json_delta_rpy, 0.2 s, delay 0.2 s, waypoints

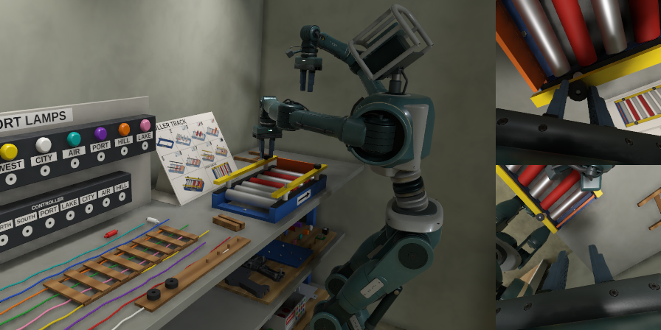R 370 -219 1207, 0 -1 -100, 83 -56 0, 32. L 497 -141 936, 0 0 -100, 71 70 0, 29. Base. Camera -39 1488 1365, 34 -90 -27, -93 -36 4

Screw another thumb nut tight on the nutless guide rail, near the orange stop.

{"right": {"position": {"x": 0.3, "y": 0.7, "z": -0.3}, "rotation": {"roll": 0.3, "pitch": -0.1, "yaw": 0.1}}, "left": {"position": {"x": 1.0, "y": -0.3, "z": 0.4}, "rotation": {"roll": 0.0, "pitch": 0.0, "yaw": 17.3}, "grip": 0.32}, "base": {"forward": -0.1, "left": -0.2, "turn_left": 0.0}}
